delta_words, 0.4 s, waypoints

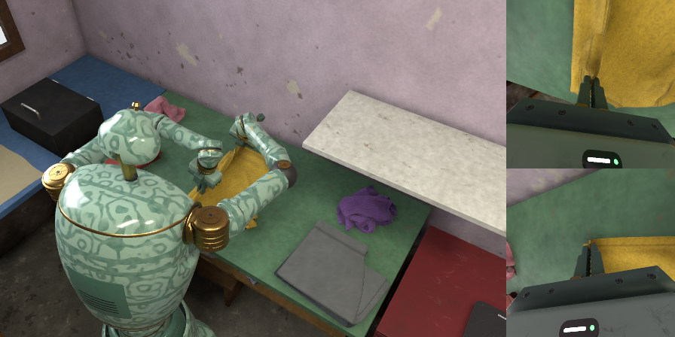R -44 1255 1350, -9 88 47, 85 32 -42, 4. L -188 1226 1077, -23 97 5, 80 22 -56, 4. Base. Camera 1296, 0 72 69, 100 0 0

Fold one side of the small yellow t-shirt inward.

R right 10 down 12 near 6 tipaway 2 ccw 1 tipleft 3 open 2 L right 22 down 29 near 14 tipaway 1 tipleft 2 close 4 B500500500
